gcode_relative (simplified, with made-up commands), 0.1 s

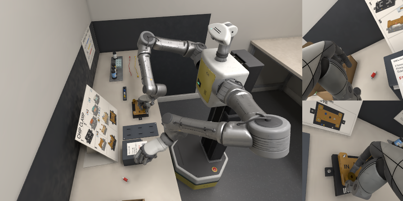R 522 -5 54, 0 0 -100, 81 -59 0, 8, tips 16 35 131, 17 69 134, 7 48 68, -11 46 60. L 564 419 143, 32 11 -94, -89 -32 -34, 34, tips 14 -16 125, 16 -86 127, 7 -47 80, -11 -43 71. Base. Camera 571 818 891, -9 -73 -67, -99 14 -2

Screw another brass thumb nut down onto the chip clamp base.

T1 G91 G1 X0.5 Y0.3 Z-0.6 A-0.2 B-0.1 C3.7 S0.0
T2 G91 G1 X0.0 Y0.0 Z0.0 A0.0 B0.0 C0.0 S34.1
